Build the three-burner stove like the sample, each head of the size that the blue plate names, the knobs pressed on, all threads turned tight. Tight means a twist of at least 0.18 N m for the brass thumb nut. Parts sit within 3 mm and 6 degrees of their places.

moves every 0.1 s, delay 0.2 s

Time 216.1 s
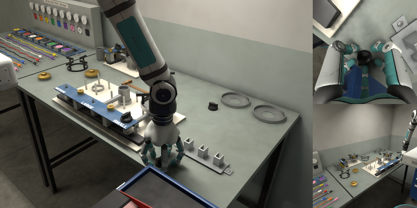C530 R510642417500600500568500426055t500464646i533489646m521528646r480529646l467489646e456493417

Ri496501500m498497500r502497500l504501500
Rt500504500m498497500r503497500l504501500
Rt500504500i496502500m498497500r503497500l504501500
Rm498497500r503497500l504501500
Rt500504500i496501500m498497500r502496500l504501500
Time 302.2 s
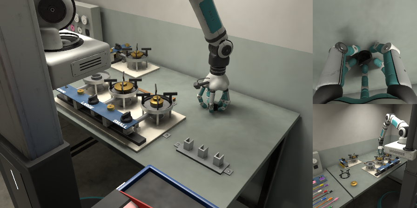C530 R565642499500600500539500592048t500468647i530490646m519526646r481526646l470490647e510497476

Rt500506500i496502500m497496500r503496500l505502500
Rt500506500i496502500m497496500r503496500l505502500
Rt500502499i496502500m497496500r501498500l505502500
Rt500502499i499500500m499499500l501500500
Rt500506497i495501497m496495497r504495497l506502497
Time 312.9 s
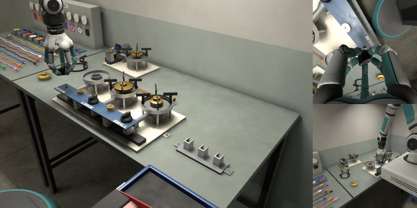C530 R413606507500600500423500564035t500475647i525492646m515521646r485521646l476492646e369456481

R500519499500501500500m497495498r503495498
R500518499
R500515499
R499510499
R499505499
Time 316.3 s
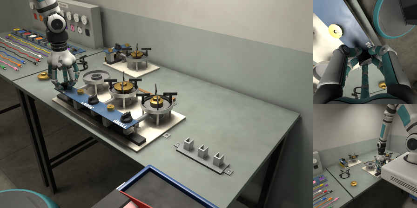C530 R413622507499600500424499565038t500474647i526492647m516523647r485522647l475492647e380465487

Rt500493500i506498500m504505500r496505500l494498500
Rt500493500i506497500r496505500l493497500
Rm502503499l495498500
hold
hold
hold
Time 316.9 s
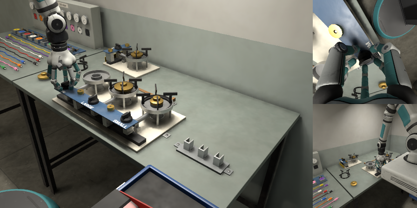C530 R413622507499600500424499565051t500466647i532490647m520527647r480528647l468490647e380465487

hold
R499489499
R499479500
R497472501
R493472506t500499499i501500500m501501500l499500500
R484477521500502500500t500495499i504499500m503504500r497503500l495498500
R473485536500503500500t500492500i507498500m505507500r495506500l492497500
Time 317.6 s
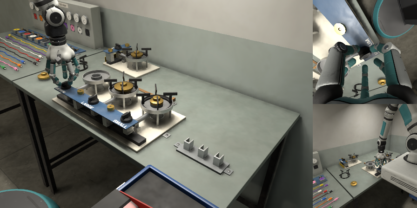C530 R413615507499600500424499565052t500466647i533489647m520527646r480528647l468490647e375460485

R464495545500505500500t500490500i510497500m506509500r493509500l490497500
R461502549500508500500t500491500i509497500m506508500r494508500l491497500
R460508550500510500500
R461511550501510500500
R461513550501509500500
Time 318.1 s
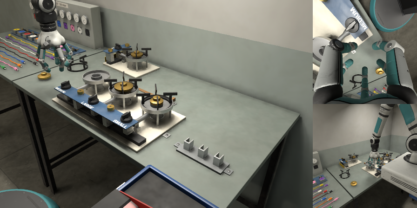C530 R399608526500600499429500571072t500456647i542487647m526536646r474535647l459486647e363457491

R461515550501509501500
R462518549501510501500
R463520548501509500500
R465525545501507500500
R469529539501504500500
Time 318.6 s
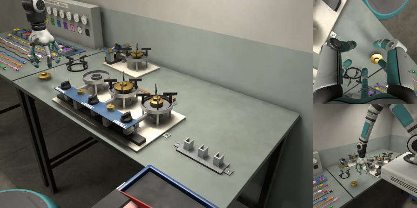C530 R378616554500600499443501582078t500453646i545486647m528538646r472538647l455485647e356464509

R480529526
R490524513
R497513503
R500504500
hold
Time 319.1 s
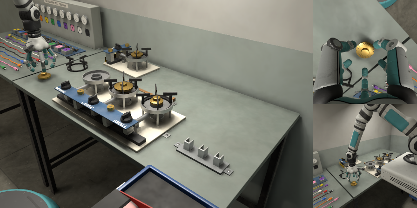C530 R364630571501600499448501586078t500453646i545486647m528538646r472538647l455485647e350477525

hold
R501506499
R501513499
R501518499
R501518500
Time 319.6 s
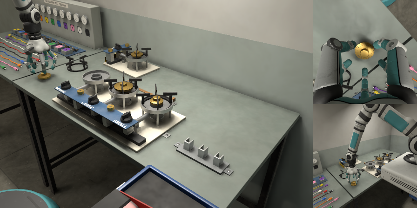C530 R364632572501600500448500586078t500453646i545486647m528538646r472538647l455485647e351479527

R501515499501501500500
R500510498
R500504499
R500501499
R500499499
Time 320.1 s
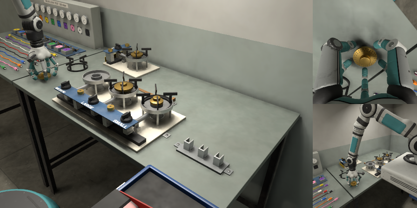C530 R365641572500600500449500586078t500453646i545486647m528538646r472538647l455485647e352485531

Rt500501500i498500500m499499500r501498500l502501500
Rt500505500i495501500m497496500r503496500l505502500
hold
Rt500505500i495502500m497496500r503496500l505501500
Rt500505500i495502500m497496500r503496500l505501500
Rt500504500i495502500r503496500l505501500
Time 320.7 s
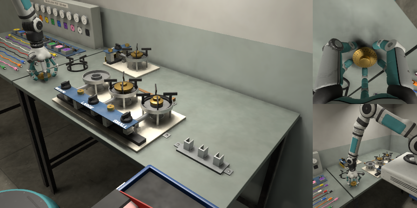C530 R365641572500600500449500586073t500456646i542486647m526536646r474536647l458486647e352486531

Rt500504500i495502500m497496500r503496500l505502500
Rt500505500i498501500r503496500l505502500
Rt500499500i500500499m499499500r501500500l500501500
Rt500503499i493502498m497496499r504494498l506502498
Rt500508497i487504495m493490496r507489495l512504495
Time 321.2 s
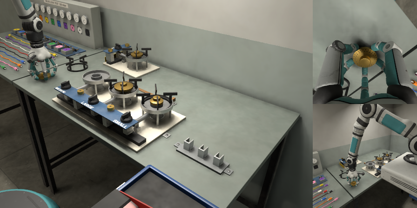C530 R365641572500600500449500586061t500462647i537488647m523532647r477531647l464488647e352486531

Rt500512496i482506494m490487494r510486494l516505494
Ri484505494
Rm491488495
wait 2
R501488498
R505476497
R519466490
R534463482
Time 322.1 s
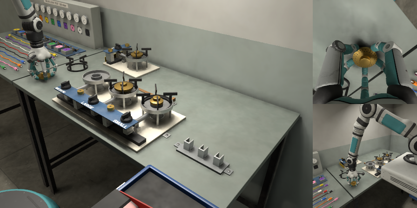C530 R365640572500600500449500586059t500463646i535489646m522530646r478530646l465489646e352485530

R547467476
R553473474
R556479473
R557482472
R557484471
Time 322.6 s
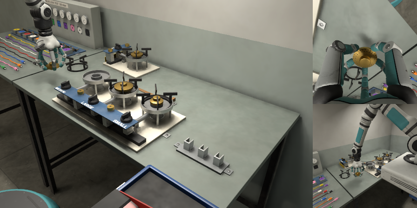C530 R384624563500600501449499586058t500463646i535488646m522530646r478530646l465489646e360472517

R557485471
R558487471
R558489471r509486494l516504494
R557492472
R553497474
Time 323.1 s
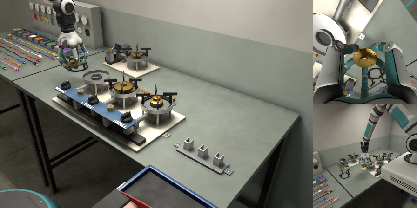C530 R414616548500600501449499586058t500463646i535488646m522530646r478530646l465489646e374470504

R539504481
R523510488
R509507494
R502502498
hold
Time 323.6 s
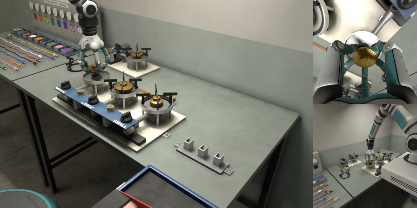C530 R437616537500600501449499586058t500463646i535488646m522530646r478530646l465488646e385475498

hold
hold
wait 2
R499498500
hold
hold
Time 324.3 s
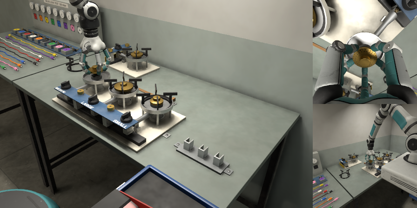C530 R439617536500600500449500586058t500463646i535488646m522530646r478530646l465488646e386475498

hold
R499503499
R500508498
R500509499
R500507499
R499506499
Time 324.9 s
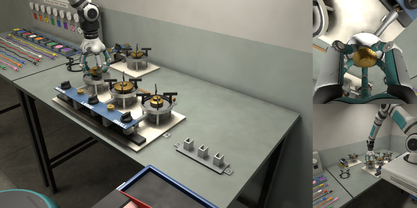C530 R439619536500600500449500586058t500463646i535488646m522530646r478530646l465488646e387477499

R499506499
R500503499
hold
hold
hold
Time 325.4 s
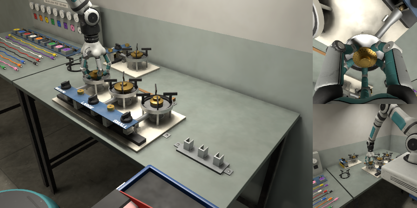C530 R439623536500600500449500586058t500463646i535489646m522530646r478530646l465488646e388479500

R500499499t500505499i492503498m496494498r505493498l508502498
Rt500500501i499500500m500499500r500499500l501500500
Rt500499500i501500500m500501500r500501500l499500500
Rm500501500r500501500
Rt500499499i501500499r500500499l499500499
Ri501500500m501501500r499500500
Rt500495500i505498500m503504500r497504500l495498500
Rt500495500i505498500m504505500r496505500l495498500
Rm503503500
Rt500498500r499502500
hold
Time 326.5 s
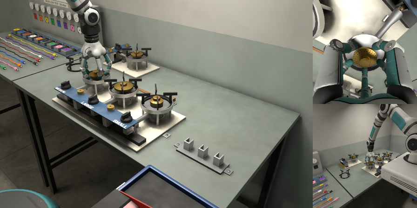C530 R439623536500600500449500586069t500457646i541487646m525535647r475534647l460487646e388479500

hold
R499490499
R499480500
R498473501
R495472504499501500500t500498500i502499500m501502500r499502500l498500500
R487474516499504500500t500494500i505498500m503505500r497505500l494499500
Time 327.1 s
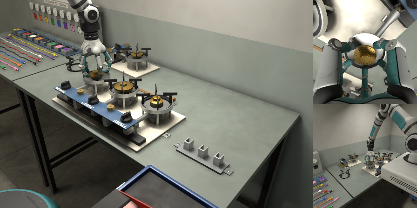C530 R439619536501600500449500586073t500455646i543486646m527536647r474536647l458486646e387476499

R477478531500509500500t500491500i508497500m505507500r495507500l491498500
R470486542500518500500t500489500i510497500m506509500r494509500l489497500
R466493547500526500500t500490500i510497500m506509500r493509500l490496500
R464500549501530500500r495506500
R464503549501531500500
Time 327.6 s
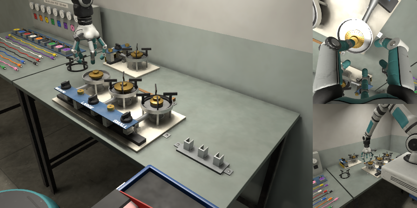C530 R430607548501600500462501593089t500447646i550484646m531542647r469542647l450484646e377470501

R464505549501531501500
R464507548501532501500i501500500
R465510548501531501500
R466513547501529500500
R468518543501522500500
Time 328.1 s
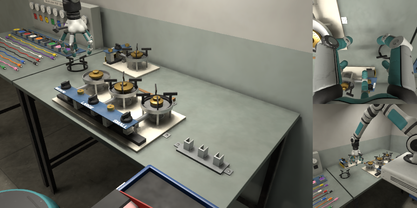C530 R411609575501600499519501598103t500440646i556482646m535548647r465548647l444481646e369476515

R472523537501513500500
R482524524
R491520511501502501500
R498511503
R500503500501500500500
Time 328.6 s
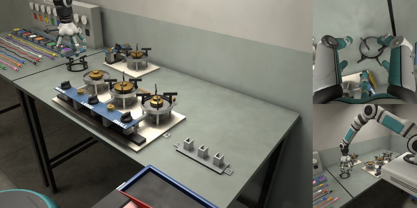C530 R396619596501600499550500587103t500440646i556482646m535548647r465548647l444481646e363488528

R500499498
hold
R500501499
R499511499
R498520500
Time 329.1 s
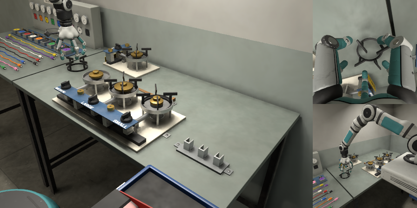C530 R395623598500600500550500586103t500440646i556482646m535548647r465548647l444481646e363491530

R499522500
R500518499
R500510498
hold
hold
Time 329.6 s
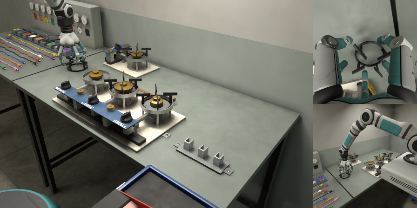C530 R394632598500600500550500586103t500440646i556482646m535548647r465548647l444481646e364497533

Rt500502500i498501500m499498500r501499500l502501500
Rt500505500i495502500m497496500r503496500l505502500
Rt500509500i492503500m495493500r505493500l508503500
Rt500511500i490503500m494491500r507491500l510504500
Rt500502500i496501500m498497500r502497500l504501500
Rt500505499i491502499m495493499r505493499l509503499
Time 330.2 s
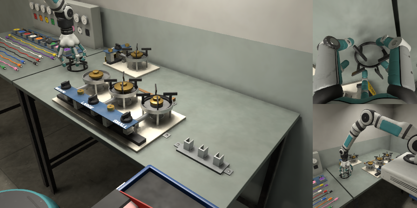C530 R394633598500600500550500586091t500447646i551484646m532544647r468544647l449483646e364497533

Rt500509499i489504498m493490498r507490498l511504498
Ri489504498m493489498l511504498
Rt500512498i491503498m493489497r507490497l509503498
Rm494490498r505490498
Rm495490498
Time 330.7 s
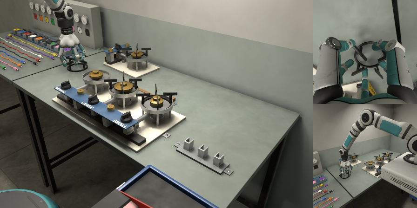C530 R394633598500600500550500586082t500449647i538488645m528539646r472539646l462488645e364497533

Rl501500500
hold
Rm496490498r503490498
hold
Rm497489498
R501498498
hold
Rm498489498r502489498
hold
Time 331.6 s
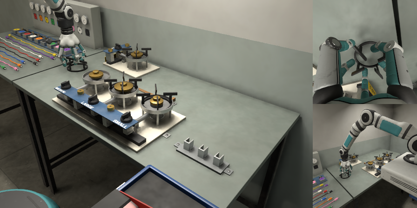C530 R394633598500600500550500586081t500449647i534489644m527538646r473538646l466489644e364497533

hold
R500488498
R502477495
R509467485501499500500m499489498r501489498
R517462472500497500500
R525463461500493500500
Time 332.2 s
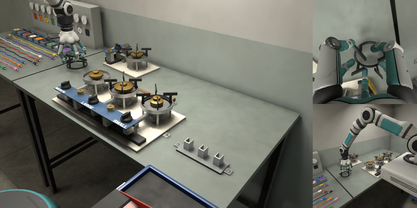C530 R395629597500600500550500586081t500448647i534489644m528538646r472538646l466489644e364494531

R529468455500488500500
R531474452500486500500r500489498
R531477451500485500500
R532479450500484500500
R532481449500484500500
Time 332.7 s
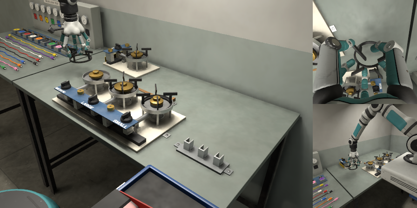C530 R409611575500600501534500594081t500448647i534489644m528538646r472537646l466489644e368477517

R532482449499484499500
R533484449499484499500
R533487449500485500500
R532492448500487500500
R530502452500492500500
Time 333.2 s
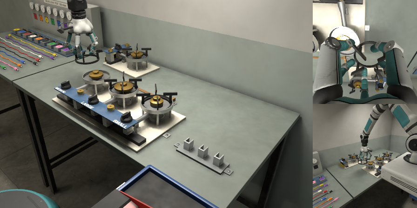C530 R426602548500600500504500600081t500448647i534489644m528537646r472537646l466489644e373467500

R525512460499496500500
R517518475
R508519488500500499500
R501511496
R499503498
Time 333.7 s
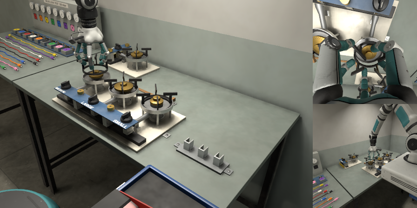C530 R439606529499600500493500600081t500448647i534489644m528537646r472537646l466489644e381468492

R499498499
hold
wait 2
R499499500
hold
hold
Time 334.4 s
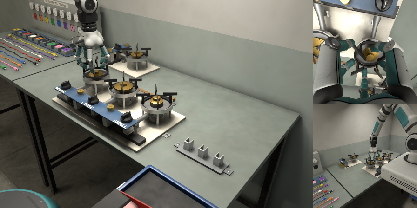C530 R439609528500600500494500600081t500448647i534489644m528537646r472537646l466489644e383469492

hold
R499500501
R499502502
R499503502
R499503501
R499504500
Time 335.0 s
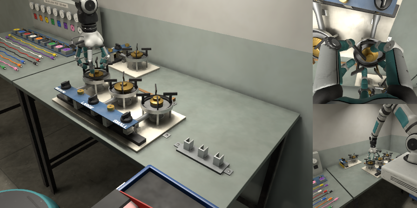C530 R439610529500600500494500600081t500448647i534489644m528537646r472537646l466489644e383470493

R500506499
R500508499
R500507499
R499504499
hold
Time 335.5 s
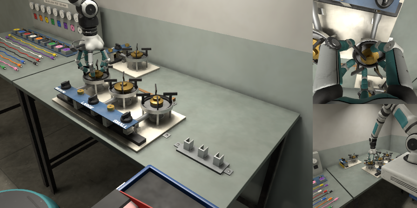C530 R439614529500600500494500600081t500448647i534489644m528537646r472537646l466489644e385472494

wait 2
R500499499t500510498m499493499r501493499
Rt500503500m500497500r500498500
Rt500499500m500501500r499500500
Ri501500500r499500500l499500500
Rm501501500r499501500
Rt500499500i502499500r499501500l498499500
Rt500497500i504499500m503502500r498503500l496499500
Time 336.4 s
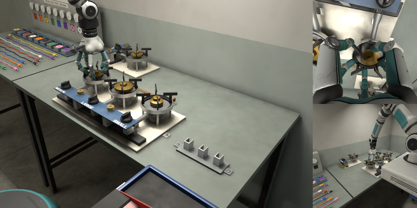C530 R439615529500600500494500600084t500446647i535489644m528539646r471538647l465489644e386473494

Rt500493500i510497501m505506500r495506500l490497501
Rt500492500i517494502m506508500r494508500l483494502
Rt500495500i517494502r496507500l483494502
Rt500499500
Rt500502500i506498501m501502500l494498501
Rt500503500
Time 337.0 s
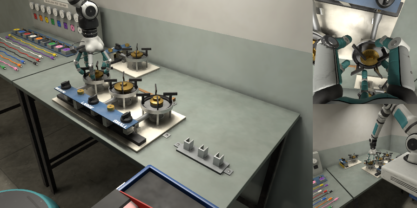C530 R439615529500600500494500600102t500438647i552483646m534546647r466546647l448483646e386473494

hold
Ri501500500l499500500
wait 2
R499489499
R499476499
R496462497
R492452494
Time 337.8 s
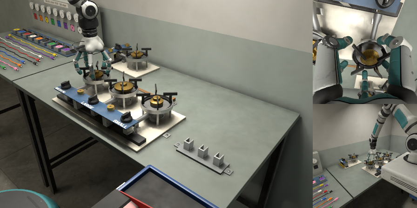C530 R439614529500600500494500600102t500440647i556482647m534547647r466547647l444482647e385472494

R487445491
R483444488
R483455488
R487469491
R493485495
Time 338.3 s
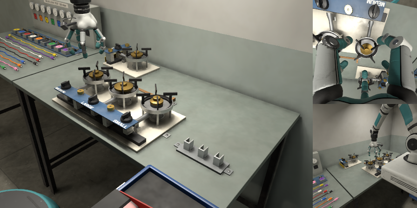C530 R434589526501600501494499600102t500440647i556482647m534547647r466547647l444482647e370457484

hold
hold
hold
R500499499
hold
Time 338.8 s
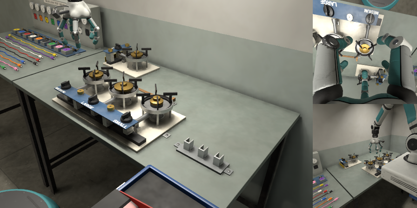C530 R431580523500600500494500600102t500440647i556482647m534547647r466547647l444482647e364453480

hold
hold
hold
hold
hold
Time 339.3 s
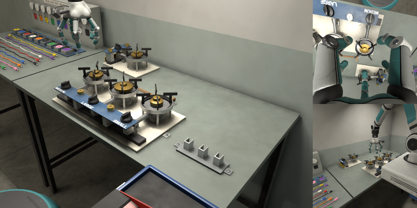C530 R431580523500600500494500600102t500440647i556482647m534547647r466547647l444482647e364453480

hold
hold
hold
hold
hold
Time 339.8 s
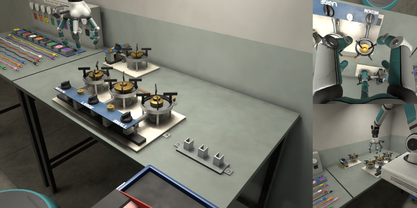C530 R431580523500600500494500600102t500440647i556482647m534547647r466547647l444482647e364453480

done
